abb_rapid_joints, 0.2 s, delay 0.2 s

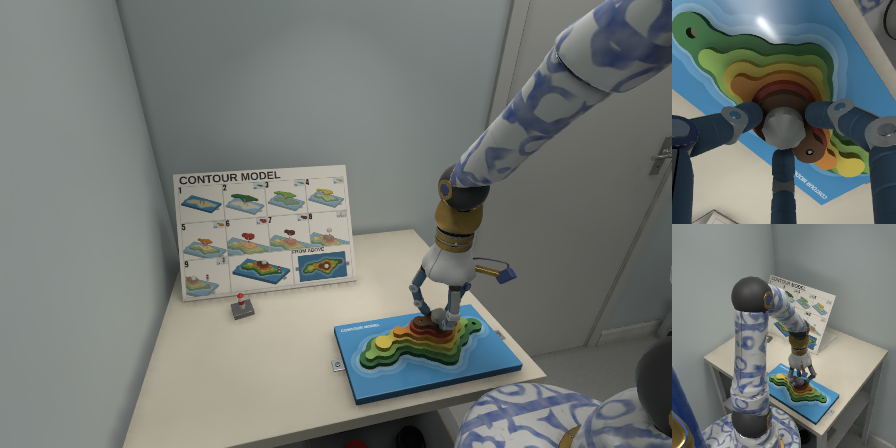R joints -24 12 -12 132 4 37 -99, 375 73 93, -1 0 -100, -31 95 0, 36, tips 0 -26 146, 23 13 147, -23 13 146. Torso joints 518. Base. Camera -49 376 529, 86 -21 -46, -23 -97 1
MoveAbsJ [-24.2,11.6,-12.1,131.8,3.8,37.4,-98.6], vmax, fine, tool0;
g_MoveTo 36.4;
Set_thumb [0.0,-26.2,146.4];
Set_index [22.8,13.0,146.6];
Set_middle [-22.9,12.7,146.5];
Set_torso [518.4];
Set_base [0.0,0.0,0.0];

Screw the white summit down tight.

MoveAbsJ [-17.0,11.2,-4.2,131.9,1.1,37.1,-148.0], vmax, fine, tool0;
g_MoveTo 28.0;
Set_thumb [0.0,-22.0,146.4];
Set_index [19.3,11.5,146.6];
Set_middle [-18.8,10.6,146.5];
